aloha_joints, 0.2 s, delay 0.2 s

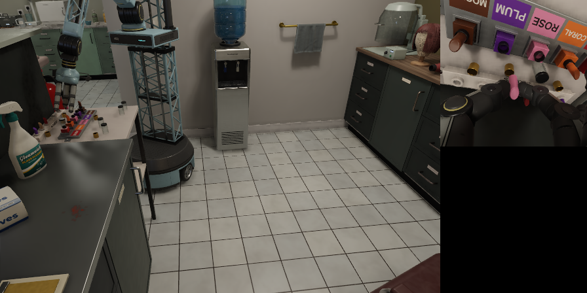R joints -22 49 -10 99 -18 21 -12, 796 126 966, 26 -18 -95, 70 71 6, 5, tips 0 -15 175, 30 104 172, 0 14 177, -30 108 170. Torso joints 660. Base. Camera 1718 1396 1486, -78 -37 -50, -42 91 -2
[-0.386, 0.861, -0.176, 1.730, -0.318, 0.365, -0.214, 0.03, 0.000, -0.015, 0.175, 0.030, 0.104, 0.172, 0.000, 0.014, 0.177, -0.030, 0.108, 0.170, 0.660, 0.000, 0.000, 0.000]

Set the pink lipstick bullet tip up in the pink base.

[-0.436, 0.910, -0.173, 1.647, -0.303, 0.409, -0.177, 0.00, 0.000, 0.011, 0.161, 0.030, 0.099, 0.175, 0.000, -0.027, 0.152, -0.030, 0.100, 0.174, 0.660, 0.000, 0.000, 0.000]
